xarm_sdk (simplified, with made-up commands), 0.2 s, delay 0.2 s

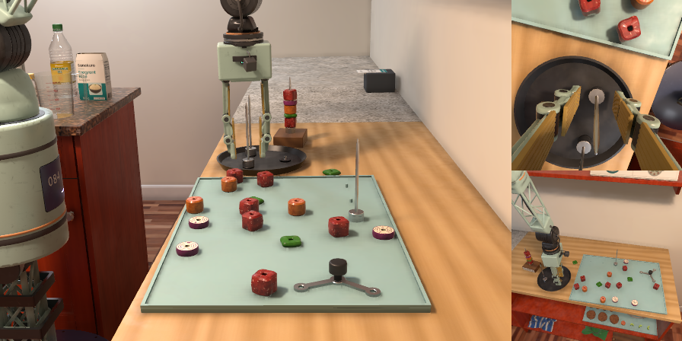R 633 -46 938, 0 0 -100, -99 -11 0, 55. Base. Camera 744 -1412 1308, -7 95 -30, 100 6 -3
arm.set_servo_cartesian([632.9, -46.2, 937.5, -179.7, 0.0, -83.8])
arm.set_gripper_position(264)
base.move(0.0, 0.0, 0.0)

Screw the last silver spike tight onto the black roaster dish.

arm.set_servo_cartesian([633.3, -46.3, 1031.9, -180.4, -0.1, -69.4])
base.move(-0.2, 0.0, 0.0)
